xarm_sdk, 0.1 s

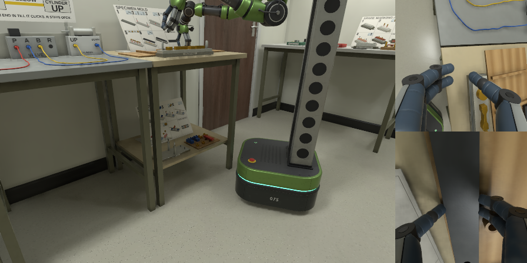R 687 -143 874, 0 0 -100, -86 52 0, 50, tips 0 -33 145, 12 34 146, -12 34 146. L 580 362 993, 48 13 -87, 70 -65 28, 23, tips 0 21 145, 12 -20 146, -12 -20 147. Base. Camera 97 1440 974, 27 -88 -39, -96 -30 1
right.set_servo_cartesian([686.9, -143.1, 874.2, 179.7, 0.1, -121.2])
right.set_gripper_position(339)
right.move_thumb(0.0, -33.0, 144.9)
right.move_index(11.5, 34.4, 146.1)
right.move_middle(-11.5, 34.3, 146.2)
left.set_servo_cartesian([579.7, 362.2, 992.8, 161.9, -24.0, 54.6])
left.set_gripper_position(157)
left.move_thumb(0.0, 20.7, 145.4)
left.move_index(11.5, -19.6, 146.5)
left.move_middle(-11.5, -19.8, 146.6)
base.move(0.0, 0.0, 0.0)

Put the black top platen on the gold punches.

right.set_servo_cartesian([687.0, -143.0, 875.0, 180.1, 0.0, -121.2])
right.set_gripper_position(233)
right.move_thumb(0.0, -0.2, 132.3)
right.move_index(11.5, 8.1, 139.5)
right.move_middle(-11.5, 8.8, 139.6)
left.set_servo_cartesian([579.5, 362.1, 993.0, 161.9, -24.0, 54.6])
left.move_thumb(0.0, 20.5, 145.3)
left.move_index(11.5, -19.7, 146.4)
left.move_middle(-11.5, -20.2, 146.6)
base.move(0.1, 0.1, 0.0)
